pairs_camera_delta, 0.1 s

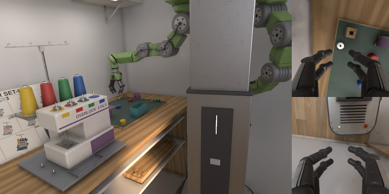R 611 210 1250, 7 96 27, -92 -5 40, 40, tips 18 -28 146, 18 28 147, -18 28 147, -18 -28 147. L -225 -44 1511, 7 97 25, 92 4 -39, 41, tips 18 28 147, 18 -28 147, -18 -28 146, -18 27 147. Base. Camera 1236, -7 -96 -27

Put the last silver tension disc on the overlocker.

R: position x=+0 y=+0 z=+0 rotation rx=+0.1 ry=+0.0 rz=+0.0 grip=+1 index index_x=+0 index_y=+0 index_z=+0 middle middle_x=+0 middle_y=+0 middle_z=+0 ring ring_x=+0 ring_y=+0 ring_z=+0 | L: position x=+0 y=+3 z=+1 rotation rx=+0.3 ry=+0.1 rz=+0.3 grip=-1 index index_x=+0 index_y=+0 index_z=+0 middle middle_x=+0 middle_y=+1 middle_z=+0 ring ring_x=+0 ring_y=+0 ring_z=+0 | base forward=+0 left=+0 turn_left=+0.0
